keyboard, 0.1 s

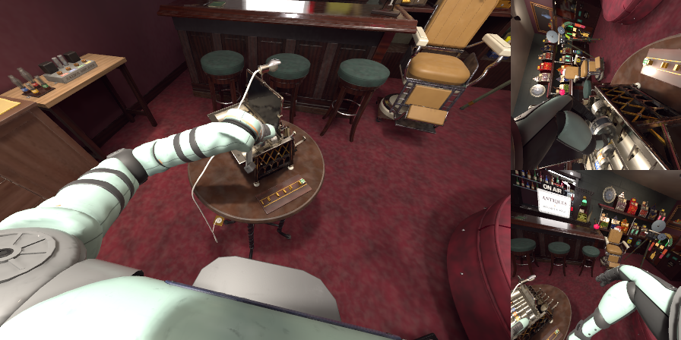R 207 -79 200, -34 87 34, 71 0 70, 81, tips 13 -10 103, 18 89 104, 3 90 105. L 12 385 413, -25 82 52, -87 6 -50, 8, tips 14 -25 104, 13 -54 105, 5 -38 53. Base. Head 11 52. Camera 588, 0 79 61, 100 0 0

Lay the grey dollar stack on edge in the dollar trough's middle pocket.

L> x8
